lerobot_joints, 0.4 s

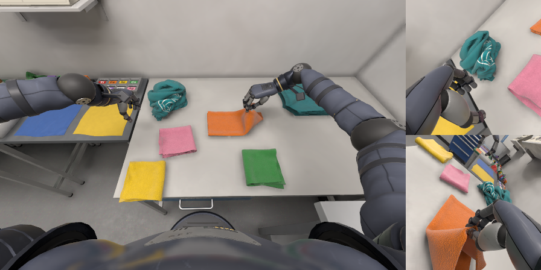R joints 66 40 -67 58 121 -76 -84, 602 -217 936, 0 22 -98, -1 98 22, 0, tips 16 50 120, 24 59 126, 4 57 125, -12 50 121, -28 52 110. L joints 108 68 -118 120 60 -51 54, 515 269 1002, 0 0 -100, -98 18 0, 46, tips 15 -16 125, 21 -78 126, 4 -78 125, -13 -78 122, -28 -80 110. Torso joints 733. Base. Head 0 56. Camera 121 0 1433, 56 0 -83, 0 -100 0
{"right_j1.pos": 66.0, "right_j2.pos": 39.9, "right_j3.pos": -67.4, "right_j4.pos": 57.7, "right_j5.pos": 120.6, "right_j6.pos": -76.5, "right_j7.pos": -84.1, "right_grip.pos": 0, "right_thumb_x.pos": 16.2, "right_thumb_y.pos": 49.8, "right_thumb_z.pos": 120.0, "right_index_x.pos": 24.1, "right_index_y.pos": 59.3, "right_index_z.pos": 126.4, "right_middle_x.pos": 3.7, "right_middle_y.pos": 56.5, "right_middle_z.pos": 124.8, "right_ring_x.pos": -12.4, "right_ring_y.pos": 50.2, "right_ring_z.pos": 121.3, "right_little_x.pos": -28.1, "right_little_y.pos": 51.9, "right_little_z.pos": 109.5, "left_j1.pos": 108.3, "left_j2.pos": 67.6, "left_j3.pos": -118.5, "left_j4.pos": 119.9, "left_j5.pos": 60.2, "left_j6.pos": -50.8, "left_j7.pos": 54.4, "left_grip.pos": 48, "left_thumb_x.pos": 14.8, "left_thumb_y.pos": -16.3, "left_thumb_z.pos": 124.6, "left_index_x.pos": 21.1, "left_index_y.pos": -77.5, "left_index_z.pos": 125.6, "left_middle_x.pos": 4.1, "left_middle_y.pos": -77.8, "left_middle_z.pos": 125.5, "left_ring_x.pos": -12.6, "left_ring_y.pos": -78.0, "left_ring_z.pos": 121.6, "left_little_x.pos": -27.9, "left_little_y.pos": -79.8, "left_little_z.pos": 109.5, "t1.pos": 733.2, "forward.pos": 0.0, "left.pos": 0.0, "turn_left.pos": 0.0, "pan.pos": -0.1, "tilt.pos": 55.9}

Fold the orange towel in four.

{"right_j1.pos": 64.8, "right_j2.pos": 39.3, "right_j3.pos": -68.3, "right_j4.pos": 48.9, "right_j5.pos": 124.0, "right_j6.pos": -79.4, "right_j7.pos": -92.9, "right_grip.pos": 0, "right_thumb_x.pos": 20.2, "right_thumb_y.pos": 77.2, "right_thumb_z.pos": 102.2, "right_index_x.pos": 19.2, "right_index_y.pos": 32.5, "right_index_z.pos": 114.2, "right_middle_x.pos": 4.8, "right_middle_y.pos": 44.1, "right_middle_z.pos": 119.2, "right_ring_x.pos": -12.4, "right_ring_y.pos": 50.1, "right_ring_z.pos": 121.3, "right_little_x.pos": -28.0, "right_little_y.pos": 51.8, "right_little_z.pos": 109.5, "left_j1.pos": 108.3, "left_j2.pos": 67.7, "left_j3.pos": -118.5, "left_j4.pos": 119.9, "left_j5.pos": 60.3, "left_j6.pos": -50.7, "left_j7.pos": 54.3, "left_grip.pos": 48, "left_thumb_x.pos": 14.9, "left_thumb_y.pos": -16.1, "left_thumb_z.pos": 124.7, "left_index_x.pos": 21.1, "left_index_y.pos": -76.9, "left_index_z.pos": 125.6, "left_middle_x.pos": 4.1, "left_middle_y.pos": -77.4, "left_middle_z.pos": 125.4, "left_ring_x.pos": -12.6, "left_ring_y.pos": -77.8, "left_ring_z.pos": 121.6, "left_little_x.pos": -27.9, "left_little_y.pos": -79.7, "left_little_z.pos": 109.5, "t1.pos": 732.8, "forward.pos": 0.0, "left.pos": 0.0, "turn_left.pos": 0.0, "pan.pos": -0.1, "tilt.pos": 55.9}
